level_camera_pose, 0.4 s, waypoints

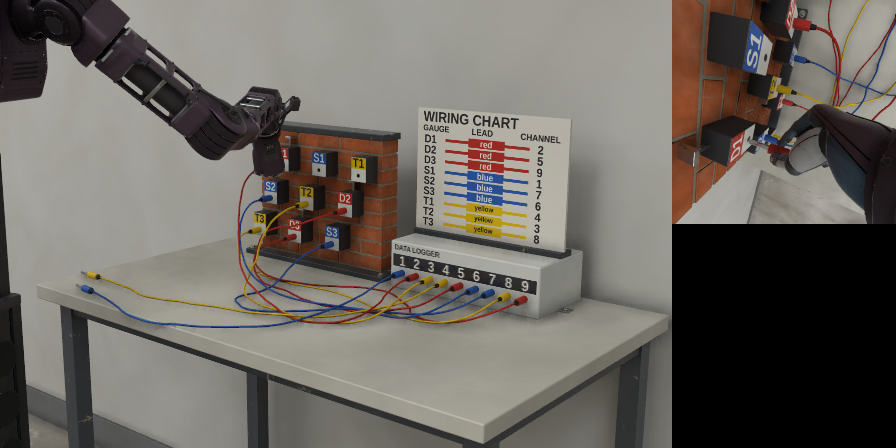R -146 337 2096, -25 36 90, 32 91 -27, 3, tips 13 29 104, 13 50 105, 6 38 52, -8 36 46, -19 35 43. Base. Camera 561, 0 22 98, 100 0 0
R464584774475536590532591473003t500500500i500500500m500500500r500500500l500500500 B500500500

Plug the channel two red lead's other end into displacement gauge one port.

R463584773475536590532591473000t501507498i501492497
